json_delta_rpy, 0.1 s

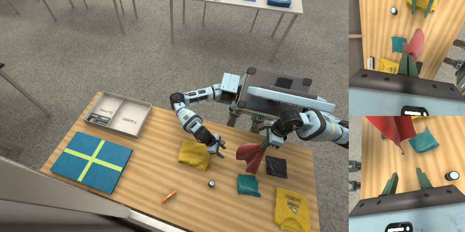R 466 -183 145, 1 69 -72, 100 -1 0, 49. L 460 -30 341, 18 -10 -98, -98 0 -18, 2. Base. Camera 908 -321 1136, -51 -19 -84, -32 95 -2

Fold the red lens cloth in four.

{"right": {"position": {"x": -0.1, "y": 2.4, "z": 0.1}, "rotation": {"roll": 1.6, "pitch": 0.0, "yaw": -0.2}}, "left": {"position": {"x": 2.4, "y": 2.7, "z": 12.3}, "rotation": {"roll": -0.4, "pitch": -0.3, "yaw": -0.2}, "grip": 0.00}}
